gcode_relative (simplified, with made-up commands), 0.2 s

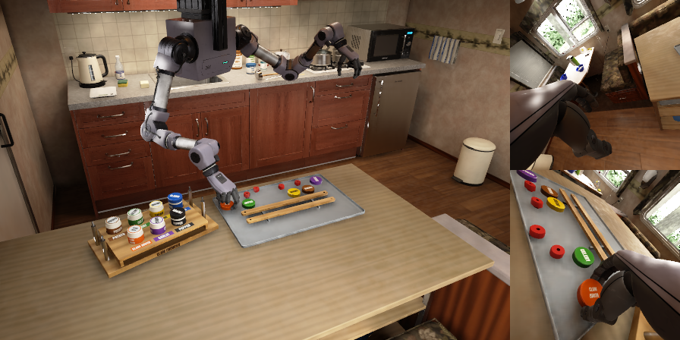R 447 -387 859, 0 0 -100, 100 9 0, 47, tips 15 15 125, 23 77 126, 5 77 125, -11 40 65, -27 38 59. L 539 459 1214, 0 0 -100, -100 -1 0, 66, tips 15 -6 125, 24 -88 125, 5 -87 126, -11 -40 66, -27 -38 59. Base. Camera 1246 -1312 1673, -51 71 -48, 81 59 1

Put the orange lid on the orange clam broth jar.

T1 G91 G1 X0.0 Y0.0 Z0.0 A0.0 B0.0 C0.0 S31.4
T1 M100 (thumb) 0.0 9.1 -3.0
T1 M100 (index) -0.9 -5.2 -1.9
T1 M100 (middle) 0.0 -4.9 -1.1
T1 M100 (ring) 0.0 0.0 -1.0
